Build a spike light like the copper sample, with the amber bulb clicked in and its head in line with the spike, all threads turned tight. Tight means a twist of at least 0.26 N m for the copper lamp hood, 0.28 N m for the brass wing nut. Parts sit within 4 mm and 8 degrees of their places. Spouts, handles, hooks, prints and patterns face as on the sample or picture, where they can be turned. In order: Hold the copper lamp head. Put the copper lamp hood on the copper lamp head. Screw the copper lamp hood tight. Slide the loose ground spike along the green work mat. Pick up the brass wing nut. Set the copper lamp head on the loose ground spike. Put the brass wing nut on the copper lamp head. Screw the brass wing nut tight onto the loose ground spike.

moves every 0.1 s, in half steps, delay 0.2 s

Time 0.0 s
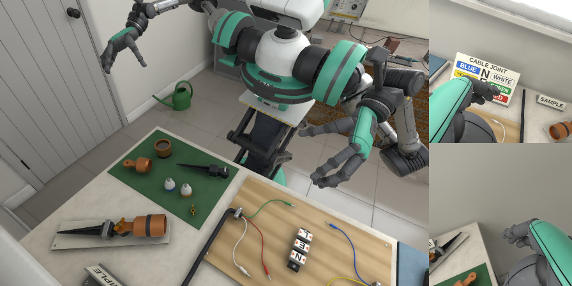C546 R427590427525566430406498465096t515488623i521606624m504606625r487607622l472604602e485565540 L550585327423563506504495600096t515512623i521394624m504394625r487393622l472396602e642619355

hold
R502492501 L502494501
R502478501e500482503 L502478501e496486502
R502462501499500502500e499462504 L503462503499500502500e493470505
R500450503e498452506 L503448503e495458503
R502450504e496456505 L500450503e496452499
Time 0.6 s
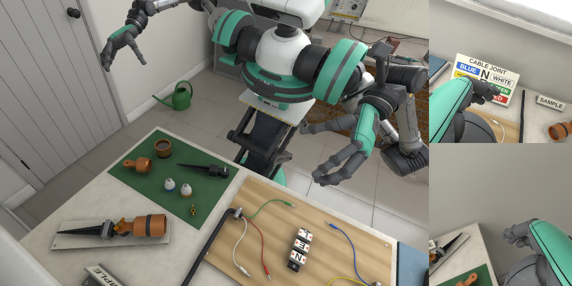C546 R427587427525566429406498465096t515488623i521606624m504606625r487607622l472604602e485564540 L550581327423563506504495600096t515512623i521394624m504394625r487393622l472396602e641618355

R500454500e496456505 L500454500e496454502
R500460497e496456502 L498460499e498460506
R498462499e496458502 L498462499e498462506
R500462500e496458502 L498462499e498462506
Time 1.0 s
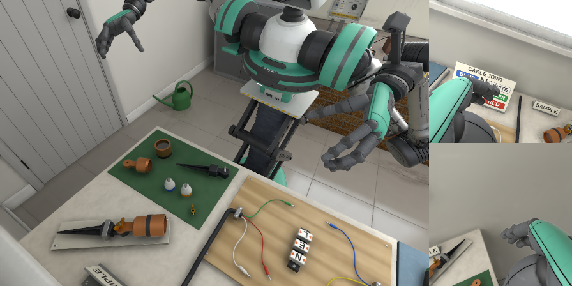C546 R427577427525566429406497465096t515488623i521606624m504606625r487607622l472604602e484554541 L550571327422563506504496600096t515512623i521394624m504394625r487393622l472396602e640608356

R500464500e494456501 L500462497e496464505
R498468499e494456501 L498468499501500498500e494468508
R498482499501500498500e496462499 L498482499e494480511
R498496499 L498496499e495496509
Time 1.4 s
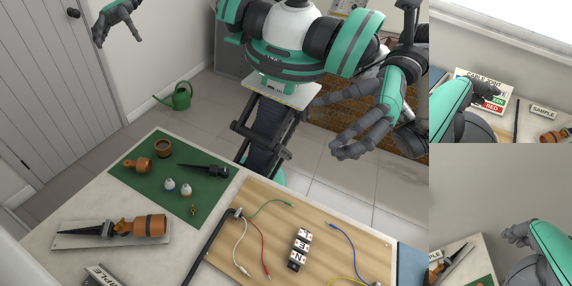C546 R427568427525566429406498465096t515488623i521606624m504606625r487607622l472604602e483545542 L550562327422563506504496600096t515512623i521394624m504394625r487393622l472396602e640600357

hold
hold
hold
hold
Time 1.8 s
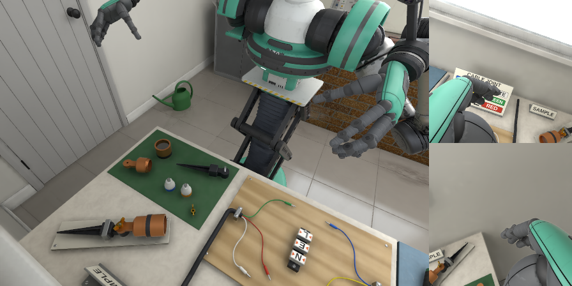C546 R427568427525566430406499465096t515488623i521606624m504606625r487607622l472604602e483540542 L550562327423563507504495600096t515512623i521394624m504394625r487393622l472396602e639598358

B500499503
B500495515
B501490532
B502484548
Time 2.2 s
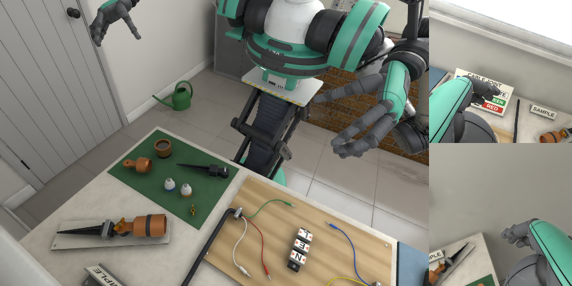C546 R427567426526567430407498464096t515488623i521606624m504606625r487607622l472604602e482540541 L551561327423563506504495600096t515512623i521394624m504394625r487393622l472396602e639598358

B503481559
B504479566
B504479566
B503480561
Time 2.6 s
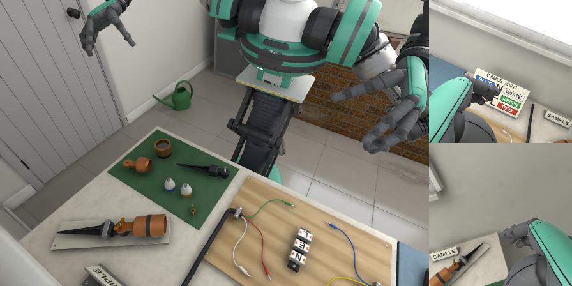C546 R426567409536566434413498451096t515488623i521606624m504606625r487607622l472604602e467540533 L563561329423563494489495599096t515512623i521394624m504394625r487393622l472396602e645598371

B502484550
L503500500 B501489536
B501494518
hold
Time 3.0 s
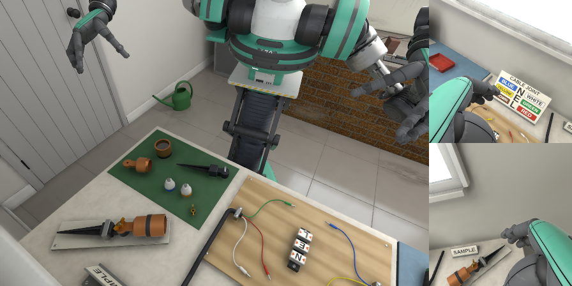C546 R428567389547566442423499437096t515488623i521606624m504606625r487607622l472604602e446540517 L577561334425563481472495596096t515512623i521394624m504394625r487393622l472396602e651598391

hold
hold
hold
hold
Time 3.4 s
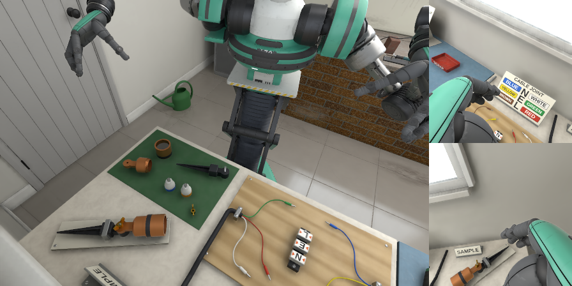C546 R429567387547567442424498435096t515488623i521606624m504606625r487607622l472604602e443540514 L579562334425563480470495595096t515512623i521394624m504394625r487393622l472396602e652598394

hold
hold
hold
hold
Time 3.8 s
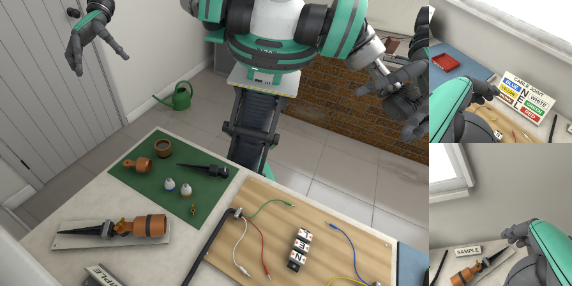C546 R429567387548566442424498435096t515488623i521606624m504606625r487607622l472604602e443540514 L578561334425563480470495595096t515512623i521394624m504394625r487393622l472396602e652598394

Rr500497501
Ri501500500m501500500r500476499l501488505
Ri502500500m502500500r501442481l504457504
Ri502500500r502441455l507438480
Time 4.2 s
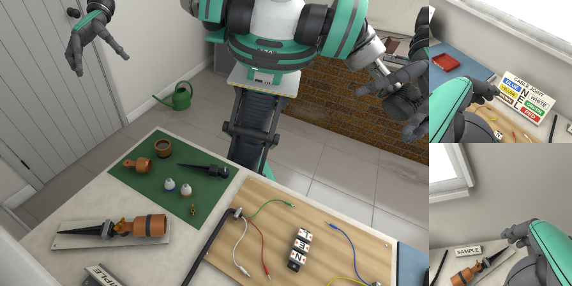C546 R429567387547566442424498435096t515488623i521606624m504606625r487604622l472604603e443540514 L579561334425563480470495595096t515512623i521394624m504394625r487393622l472396602e652598394

Rr502465451l505452456
Rr501491469l502480458
Rr501499490l500499477
Rr501500498l501501495
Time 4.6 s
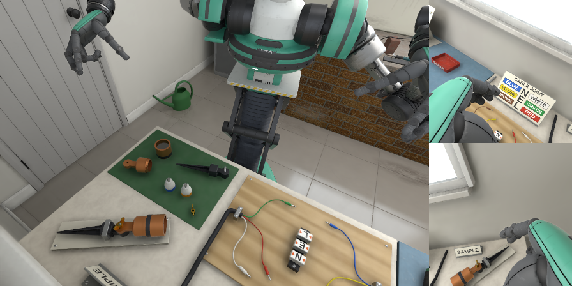C546 R429567387547566442424498435096t515488623i523606624m506606625r489540575l478537574e443540514 L579561334425563480470495595096t515512623i521394624m504394625r487393622l472396602e652598394

Rr500500498l501500498
Rr500501496l501501498 Lr500504501
Rl500500498 Li501500500m501500500r500524499l501512505
Rr500500498l500500499 Li502500500m502500500r501557481l504543504
Rr500500499 Li502500500r502558455l507562480
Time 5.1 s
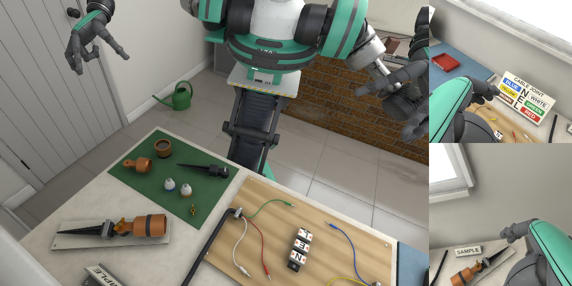C546 R429567387547566442424498435096t515488623i523606624m506606625r490540568l479539561e443540514 L579561334425563480470495595096t515512623i521394624m504394625r487394622l472396602e652598394

Lr503535451l505548456
Lr501510470l502520458
Ll500501479
Lr500500494l501500493
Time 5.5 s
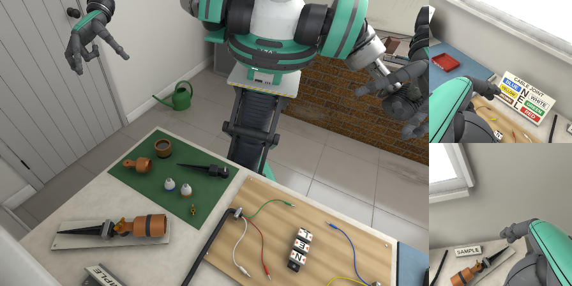C546 R429567387547566442424498435096t515488623i523606624m506606625r490540566l479539560e443540514 L579561334425563480470495595096t515512623i523395624m506394625r490459580l478460583e652598394

R500500500498502496500t500504501i500493501m500496500 Lt500496501i500507501m500504500l501499497
R499502502497506482500t500509501i500488501m500491500 L498498499497504497500t500491501i500508501m500509500
R499504502494510469500t500511501i501488500m500488500 L495498496494508495500t500492501i501507500m500511500l500499499
R497506503491512464500t500506500i501495500m500490500 L492496494492510494500t500494500i501505500m500505500
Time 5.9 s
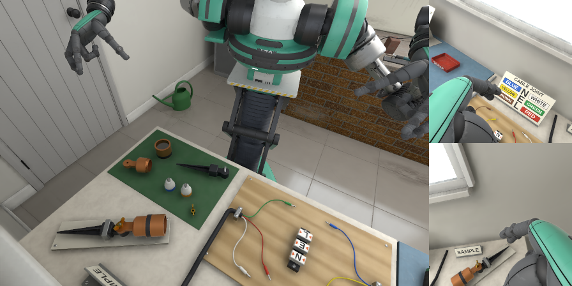C546 R429567387548566442423499436096t515489623i523603625m506605625r490540566l479539560e443540514 L579561334425563480470495595096t515511623i523397625m506395625r490460567l479462561e652598394

R497506503491512464500t500505500i500498500m500495500 L491494492492512494500t500497500i500502500
R499506502492512462500t500506501i500497501 L488494490489512494500t500488501i499506501m500505500r500499498l500500498
R499506502492512462500t500502500i500499500 L486496489489514494500t500499500i500501500m500502500r500499500l501500500
R500508500491512464500t500505500i500498500m500497500 L482496488491514492500
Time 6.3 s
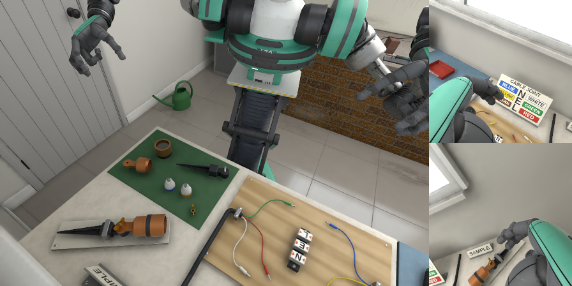C546 R429568387557549434420515442079t515499624i524592625m506593625r490540566l479539560e444542516 L577561333427565482477501597082t515502624i524405625m506404625r490460566l479461560e652597393

R500510500492514465500t500511500i499495500m500494500r500500497l500501498 L479496485491512492500r500500501l500500501
R500510500493514464500t500499500i500501500m501499500r499500500l500501500 L476500485489512494500i500499500
R502510501491512464500r500500501l500500501 L473502486489512494500
R502510501491512464500m500503500 L470506486491514492500
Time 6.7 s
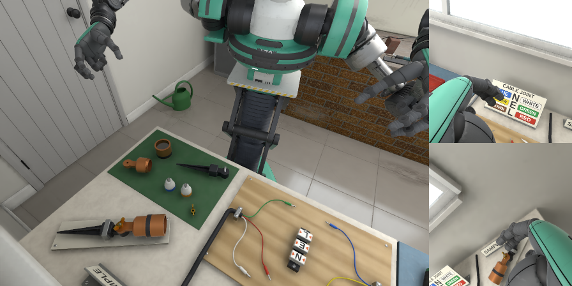C546 R429569387561528426421533448068t515507625i524589626m506590625r490540565l479539559e444544517 L573560330429568485488509599079t515500624i524406625m506406625r490459566l479461560e652595391

R502512501491512464500 L467508486491514492500
R502512501491512464500 L464510487489512494500
R503512500491512464500 L462514487489512494500
R503512500491512464500 L462516487491512492500
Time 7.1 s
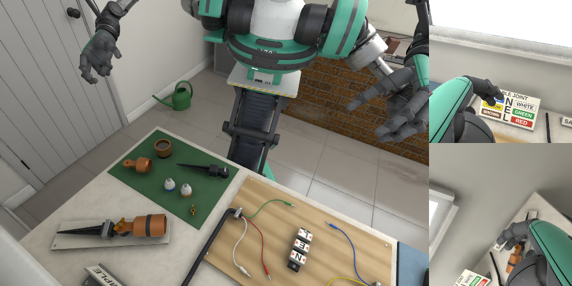C546 R429570387558507419428550453074t515503625i524591626m506591625r490540566l478539560e444547518 L567562328431571487499517599080t515501624i524406625m506406625r490459566l478461560e650594389

R504514498491512464500 L459518487491512492500
R504514498489514466500 L458522489489514494500
R504514498489514466500 L456524487489514494500
R504514501489512466500 L455528489489512494500
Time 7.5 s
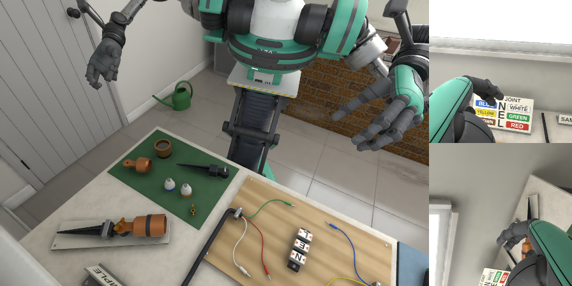C546 R429572387549486414439565454074t515502625i524591626m506591625r490540566l478539560e445551519 L558565325434574488509524597080t515501624i524406625m506406625r490459566l478461560e647594386

R506514499491512464500 L452528489491512492500
R506514499491514464500 L451532491491512492500
R504514498489514466500 L451534491489512494500
R504514498488512464500 L449536490489514494500
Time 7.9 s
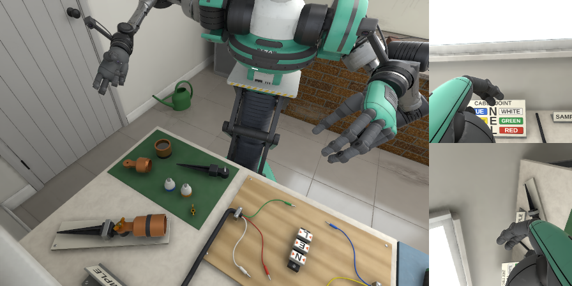C546 R430575386534468412453576454074t515502625i524591626m506591625r490540566l478539560e445558521 L549571323436576489520530593080t515501624i524406625m506406625r490459566l478461560e642596383

R507514498488512464500 L448538491491514492500
R507516498489514466500 L445540491491512492500
R507516498489514466500 L444542493489512494500
R507516498488514467500 L445544494489512494500
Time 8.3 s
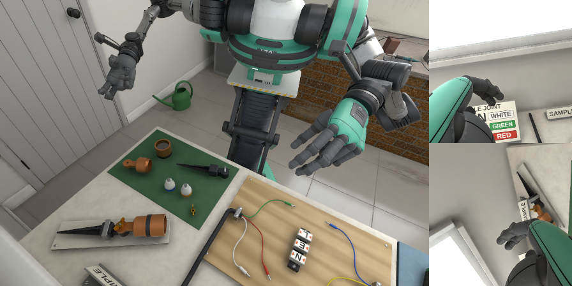C546 R430577386515454413470582451074t515502625i524591626m506591625r490540566l478539560e446568521 L538579321439579490531535588080t515501624i524406625m506406625r490459566l478461560e635599381

R508516496487514466500 L447546496491512492500
R505516497488514464500 L447546496491514492500
R505516497488514464500 L447546496488514493500
R507516495488514467500 L447546496489512494500
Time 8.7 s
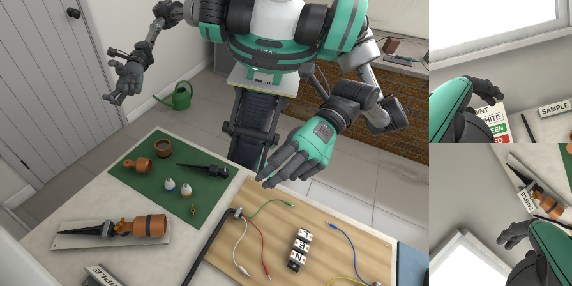C546 R431580385493445417485583446074t515502625i524591626m506591625r490540566l478539560e449580521 L526589319443581490541539582080t515501624i524406625m506406625r490459566l478461560e628602379

R507516495490514468500e507534488 L450546498491512492500
R505514497490512471500e480486489 L457540499492510494500
R505512497489510476500e460454486 L464534499493510497500
R505512497489510476500e452442477 L467532499493510497500
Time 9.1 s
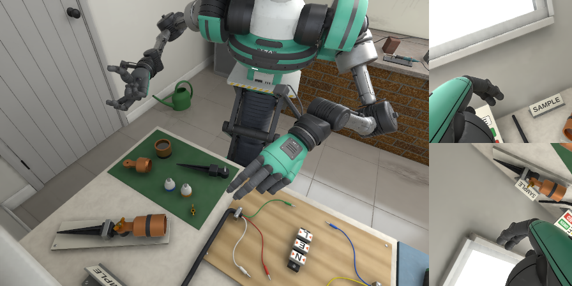C546 R431584384470443424500580440074t515502625i524591626m506591625r490540566l478539560e452590518 L514599319446584489551543574080t515501624i524406625m506406625r490459566l478461560e621604378

R507512495487512471500e448440466 L464538499492510494500
R509514495485514467500e445438453 L460542501491512492500
R509516495485516465500e449446443 L460544501491512492500
R508516493485516465500e453452434 L462542503489512494500
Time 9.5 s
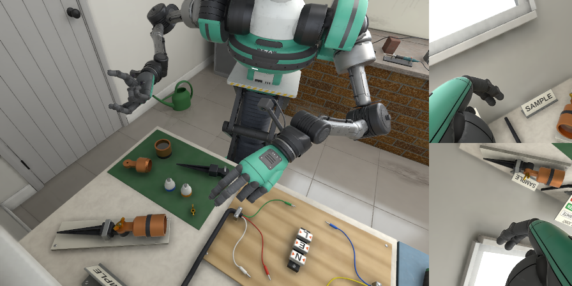C546 R431587384453444432509574433074t515502625i524591626m506591625r490540566l478539560e443579514 L507607319449585488559545568080t515501624i524406625m506406625r490459566l478461560e616605377

R506518492484516466500e457456429 L466540504489514494500
R506516492485516467500e464460424 L469538503491514492500
R507516495485518467500 L472538506491512492500
R507518495485518467500 L474536507489512494500
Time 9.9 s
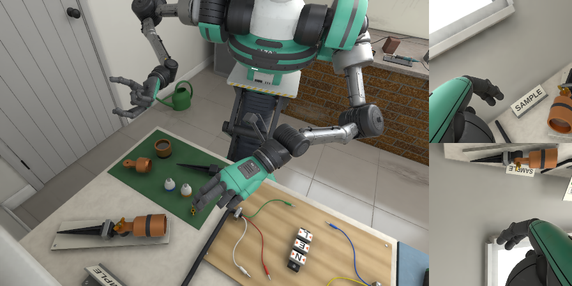C546 R432591383432452445518562424074t515502625i524591626m506591625r490540566l478539560e432569500 L498616319452587487567546558080t515501624i524406625m506406625r490459566l478461560e611605377

R505518494482518468500e484484431 L477536507489512494500
R506516492482518468500e488496439 L480534509491514492500e488494493
R506518492485518467500e493502445 L484534510491514492500e492492494
R506516492484518469500 L488528511491512492500e494492498
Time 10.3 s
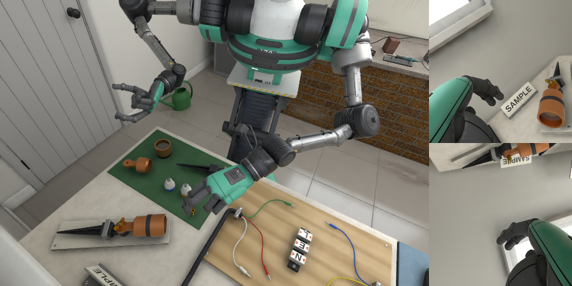C546 R433595382416464459521548415074t515502625i524591626m506591625r490540566l478539560e427562484 L493624320455588485575546548080t515501624i524406625m506406625r490459566l478461560e607605376

R505518494484518469500 L493530515491512492500
R505518494484518469500 L497526513491514492500
R505518494484520469500 L501524514491514492500
R505516491483520471500 L504520514491512492500
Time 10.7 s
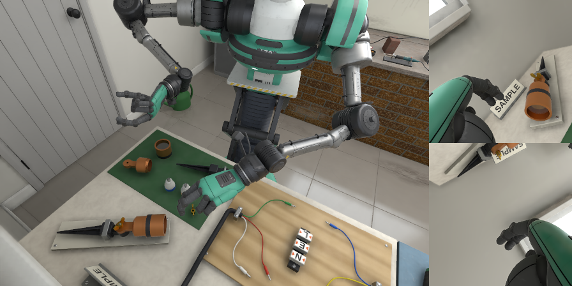C546 R434600381405482475518532407074t515502625i524591626m506591625r490540566l478539560e426562473 L490631323459589483582545537080t515501624i524406625m506406625r490459566l478461560e606604375

R503516493484520472500 L507514513489512494500
R502518494484520472500 L507510513489514494500
R505518494483522471500 L507508511491514492500
R503516493483522471500 L507506508491512492500
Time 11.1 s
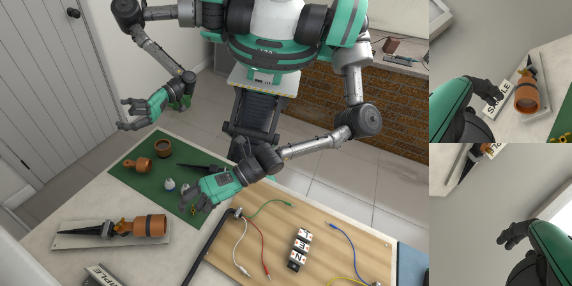C546 R434604380400501490510518402074t515502625i524591626m506591625r490540566l478539560e426563463 L491636326462590480587543525080t515501624i524406625m506406625r490459566l478461560e607603375

R503516493484522472500 L506504505492510494500
R502518494484522472500 L503502505495508496500
R502518494483522473500e505502478
R499518494483522473500e506502479
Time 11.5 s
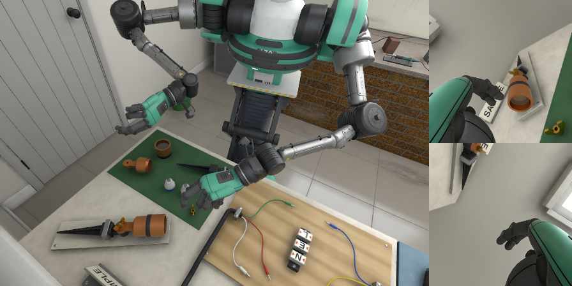C546 R435609380403522505495505400074t515502625i524591626m506591625r490540566l478539560e427564457 L492637328464590477591539514080t515501624i524406625m506406625r490459566l478461560e609602374

R501516493483524473500
R501518493483524473500
R499516494483524476500
R499516494483526476500
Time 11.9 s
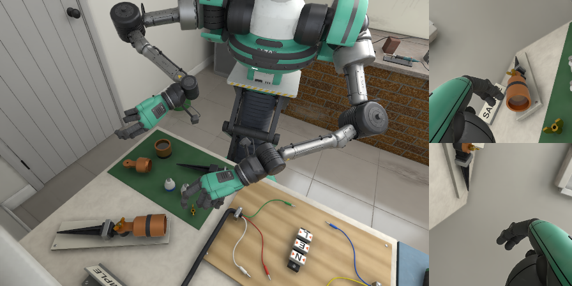C546 R435614379411543518478495403074t515502625i524591626m506591625r490540566l478539560e429565453 L492638328464590477591539512080t515501624i524406625m506406625r490459566l478461560e609601374

R499514494485526475500
R498516496485526475500
R498516496485526477500
R500516497485528477500
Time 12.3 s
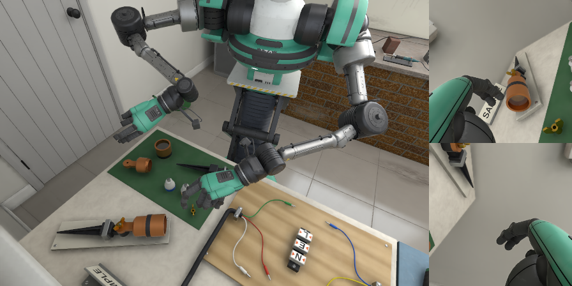C546 R436618378425561527458489410074t515502625i524591626m506591625r490540566l478539560e429568450 L492637328464591477591539512080t515501624i524406625m506406625r490459566l478461560e609601374

R498514496485528477500
R498514496485528477500e502502494
R498514496485528477500e502500494
R498514496486530479500
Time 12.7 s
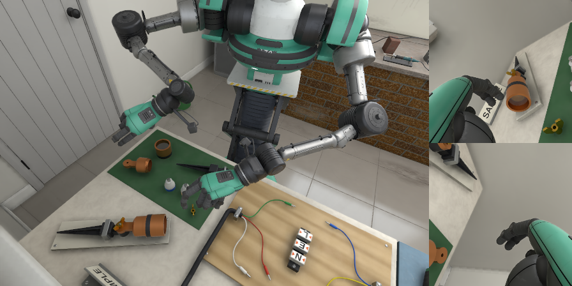C546 R436622377443576533439488422074t515502625i524591626m506591625r490540566l478539560e430570449 L492637328464591477591539512080t515501624i524406625m506406625r490459566l478461560e609601374

R497514497485530480500
R498514499487530481500
R498514499488532480500
R497514497488532480500
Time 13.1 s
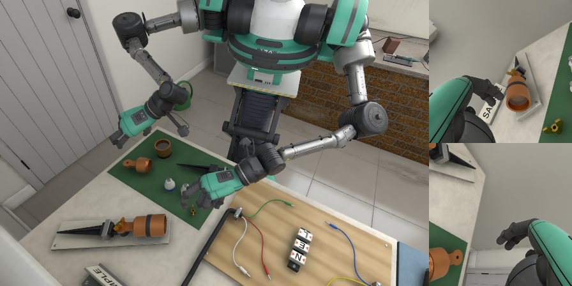C546 R436626376464587534422492438074t515502625i524591626m506591625r490540566l478539560e431571448 L492637328464591477591539512080t515501624i524406625m506406625r490459566l478461560e609601374

R497514497488532483500
R498514499488532483500
R498514499490534481500
R497514500491534482500
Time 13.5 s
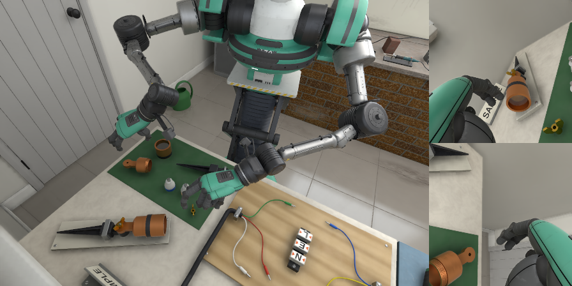C546 R437630376485593532409499459074t515502625i524591626m506591625r490540566l478539560e431573448 L492637328464590477591539512080t515501624i524406625m506406625r490459566l478461560e609601374

R497512500491534485500
R497510500493530487500
hold
hold
